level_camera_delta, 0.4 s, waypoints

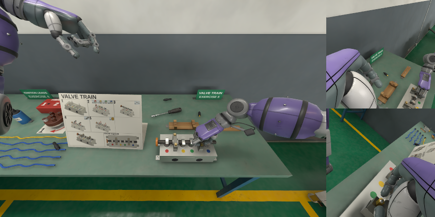R 177 466 261, -5 100 -2, -98 -5 -21, 9, tips 17 30 106, 18 64 108, 6 44 74, -10 40 66. L -224 88 345, 49 77 -40, -64 0 -77, 25, tips 15 -19 125, 15 -75 125, 6 -43 74, -10 -40 66. Base. Head 0 42. Camera 576, 0 67 74, 100 0 0

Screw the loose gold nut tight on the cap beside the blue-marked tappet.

R499501498500419500499t500501500i500499500m500500500r500500500 L500500500500500500499t500500500i500500500m500500500r500500500 B500500500 E500500
